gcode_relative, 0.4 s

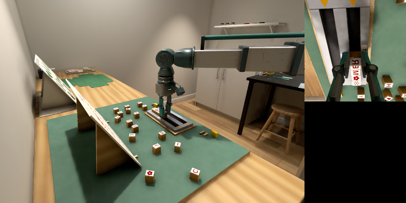R 506 -543 62, 0 0 -100, 100 0 0, 21. Base. Camera 899 -44 370, -51 -77 -38, -83 55 -1

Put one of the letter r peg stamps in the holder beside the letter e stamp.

G91 G1 X0.0 Y-3.1 Z-9.0 A0.0 B0.0 C0.0 S12.1
